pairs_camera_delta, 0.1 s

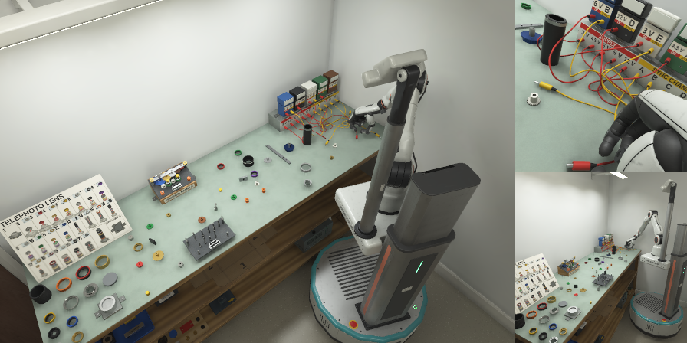R 571 -222 1923, -7 81 59, -79 -40 46, 6, tips 24 47 155, 25 86 157, 9 61 106, -14 57 94, -31 56 85. Base. Camera 2110, -7 -69 -72

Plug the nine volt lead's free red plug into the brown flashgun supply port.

position x=-4 y=+10 z=+2 rotation rx=+0.0 ry=+0.0 rz=+0.0 grip=+1 thumb thumb_x=+0 thumb_y=+0 thumb_z=+0 index index_x=+0 index_y=+0 index_z=+0 middle middle_x=+0 middle_y=+0 middle_z=+0 ring ring_x=+0 ring_y=+0 ring_z=+0 little little_x=+0 little_y=+0 little_z=+0 | base forward=+0 left=+0 turn_left=+0.0
